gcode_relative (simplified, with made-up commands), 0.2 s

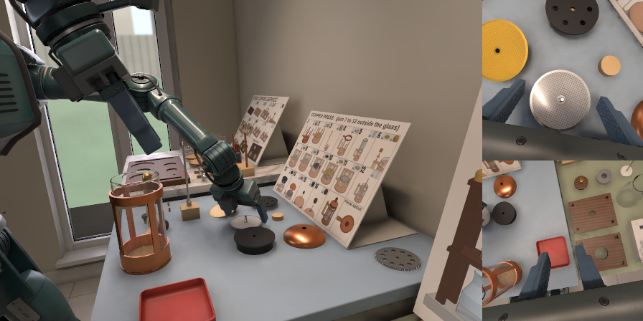R 362 -289 308, 44 0 -90, 1 -100 0, 34. L 577 52 30, 36 37 -86, 71 -71 -1, 98. Base. Camera 367 -678 367, 26 93 -24, 96 -29 -6

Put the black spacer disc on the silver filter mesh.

T2 G91 G1 X7.1 Y7.4 Z20.2 A-0.5 B0.8 C-6.5 S105.9
